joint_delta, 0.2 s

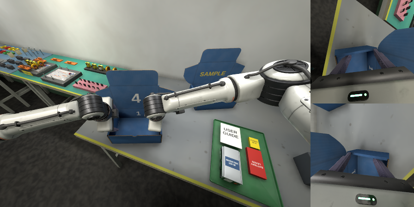R joints 89 12 -108 102 57 -78 15, 487 -15 81, 45 -6 -89, -88 11 -46, 90. L joints 64 48 -81 119 43 -84 -11, 487 200 81, 45 7 -89, 88 11 46, 90. Torso joints 393. Base. Head 0 47. Camera 149 0 562, 68 0 -73, -1 -100 0

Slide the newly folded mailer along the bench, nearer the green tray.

R503534495502497515474499 L505455500463498489502499 B500500500
